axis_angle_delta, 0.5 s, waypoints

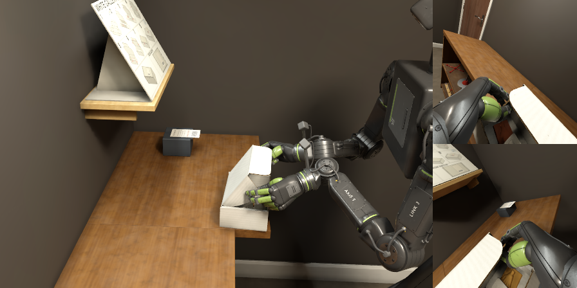R 473 -162 926, 83 35 -43, 39 -92 1, 2, tips 16 38 124, 24 57 126, 6 54 125, -10 41 57, -22 41 51. L 470 33 916, 84 -30 -44, -34 -94 -1, 0, tips 17 -40 124, 25 -57 127, 6 -54 125, -10 -42 56, -22 -42 51. Base. Camera 462 1174 1593, 9 -90 -42, -99 -11 3

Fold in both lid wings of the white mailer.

right position: -0.8 0.1 -2.6; rotation: 0.29 -0.48 0.83 2.7; gripper: 0.0; thumb: -0.1 0.7 -0.2; index: -0.1 -1.0 -0.3; middle: 0.0 -0.6 -0.3; ring: 0.0 0.1 0.0; little: 0.1 0.0 0.0
left position: -0.8 0.1 -2.4; rotation: -0.43 -0.53 -0.73 2.9; gripper: 0.0; thumb: -0.1 -1.1 -0.4; index: -0.2 1.1 -0.4; middle: 0.0 0.4 -0.2; ring: 0.0 0.0 0.0; little: 0.1 0.0 0.0
base: 0.0 0.0 0.0
